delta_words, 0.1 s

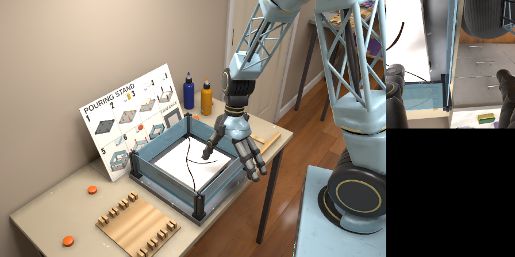R 112 756 767, -8 96 -27, 77 -11 -62, 152, tips 0 -89 178, 30 117 163, 0 90 179, -30 121 160. Base. Camera 897, 0 62 78, 100 0 0

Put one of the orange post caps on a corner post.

Rt500496498i500508493m500501500r500503497 B500500500
